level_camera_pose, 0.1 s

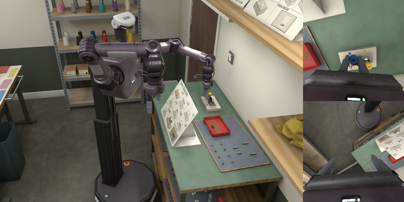R 7 742 1104, 0 100 0, 36 0 93, 110. L 402 1122 1807, 0 100 0, 13 0 99, 26. Base. Camera 1238, -1 55 84, 100 1 0
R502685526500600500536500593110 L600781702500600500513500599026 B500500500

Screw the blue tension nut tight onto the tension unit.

L610781700500600500470500595021
